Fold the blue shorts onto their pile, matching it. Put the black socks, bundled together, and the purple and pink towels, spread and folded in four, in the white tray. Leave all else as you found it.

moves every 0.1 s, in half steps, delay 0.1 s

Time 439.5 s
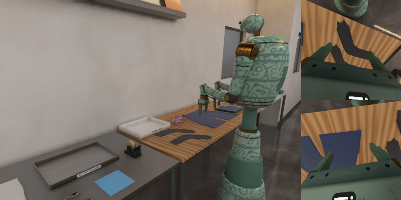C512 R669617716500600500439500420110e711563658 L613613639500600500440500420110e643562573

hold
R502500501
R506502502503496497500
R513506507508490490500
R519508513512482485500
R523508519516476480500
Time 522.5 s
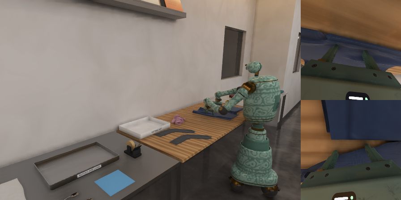C512 R720669856498600495587500451083e792600862 L682668809530588536423500564076e688629721

R500500500
hold
hold
R500486500 L503496499
R500470500 L503486497
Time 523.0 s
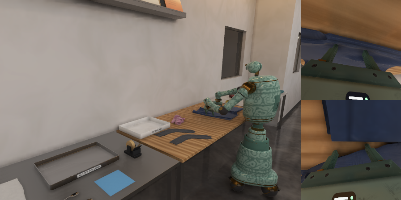C512 R720669856498600496587500452083e792599862 L682668809530588536423500564076e688629721

R500460500 L506476496
R501458498500502500497 L506470494499500502497
R503472497500506500500 L505478491493502508500
R505488493501508498496 L508490490485502514500
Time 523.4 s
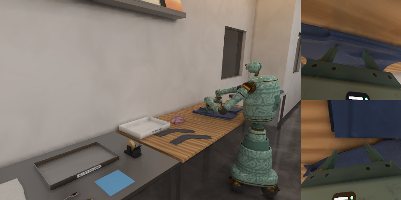C512 R720661856498600496587500450080e793595864 L683663808529589535423500564073e686627720

R505494487503510499500 L512496489481502517500
R507496481503512499497 L514496490479502516500
R509496475501512498500 L514496490479502516500
R510496472501512498496 L517496489481502517495
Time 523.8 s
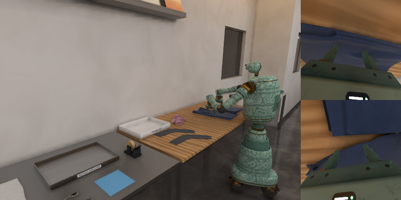C512 R721659853498600498582500443073e793594865 L686662806518596521424500565073e683623725

R513498470503512499500 L519498490481502517500
R513498470503510499497 L517498487479502516500
R513498470503510499500 L517498487481502517500e497490527
R513502470501510498500 L515500486482502515500e500492525
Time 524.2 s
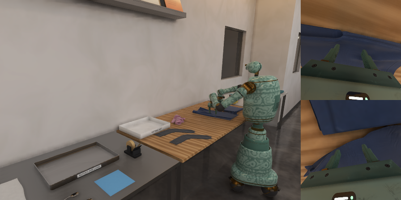C512 R724659847499600499577500436066e793593865 L689662804505600507425500566068e682621730

R513514469500506500500 L515510486488502509500
R513526470500502500500 L513520488
R511528474 L512524489
R509524482 L506518494
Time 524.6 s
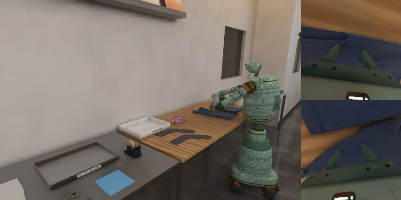C512 R726663840500600500575500433066e793596864 L692665801500600500426500567068e683622730

R505514491 L505510498
L503502499
hold
hold
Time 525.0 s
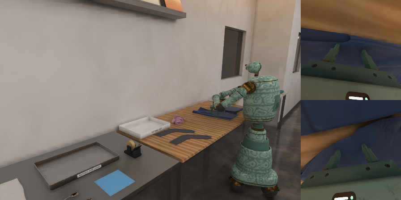C512 R727666838500600500575500433066e793597864 L693667800500600500426500567068e683623730

hold
R500502500 L504502506
R500506500 L509506512
R501508498 L506508508
R501508498 L501506503
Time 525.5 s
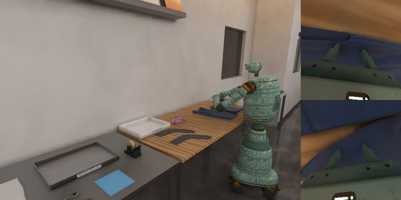C512 R727667838500600500575500433066e793598864 L694668802500600500426500567068e684623731

R500506500 L500506500500500500497
R500506500 L502508501500500500508
R500508500 L502508501500500500490
R500508500 L501508498
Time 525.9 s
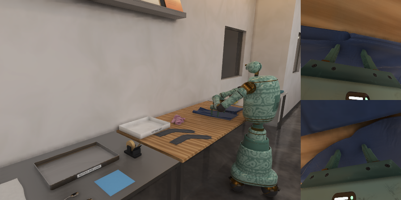C512 R727668838500600500575500433066e793599863 L694669802500600500426500567066e685624731

R500508500 L501508498500500500504
R500508500500500500492
R502508501
L501508498500500500493
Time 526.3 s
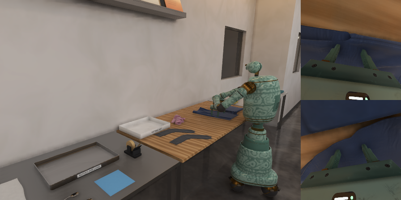C512 R727669838500600500575500433058e793599863 L694669802500600500426500567065e685624731

hold
hold
hold
R502508501500500500492 L499508497498500499492
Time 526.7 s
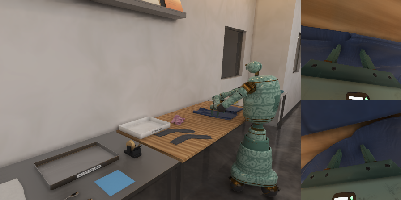C512 R727669838500600500575500434058e793600863 L694669802500600500426500567059e685624731

hold
R500508500500502500492 L498508499499500502492
hold
R502508501500500500493 L501506498500500500492
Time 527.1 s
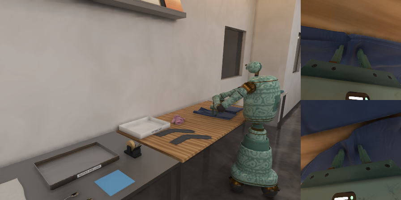C512 R727669838499600500574500433043e793600863 L694669802499600500426499567044e685624731

hold
R502508501500500500492 L499508497498500499493
hold
R502508501501500498491 L500508500500500500491
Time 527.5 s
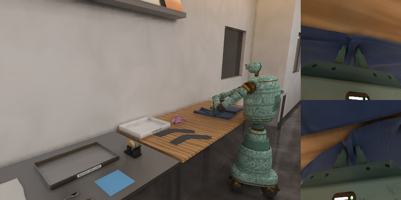C512 R727669838499600499574500433030e794600863 L694669802500600500426500567030e685624731

hold
R502508501500500500492 L499510497498500499492
hold
R502510501501500498492 L499508497499500502492
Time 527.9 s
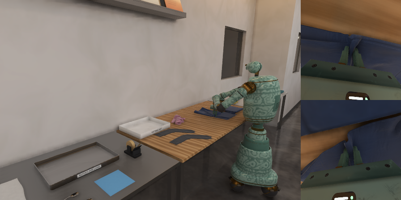C512 R727669838499600500575501433015e793599863 L694669802500600500426500567015e685624731

hold
R503508499499500497494 L499508497500500500495
R503508499498500499494 L499508497498500499495
R502508501500500500494 L499508497498500499495
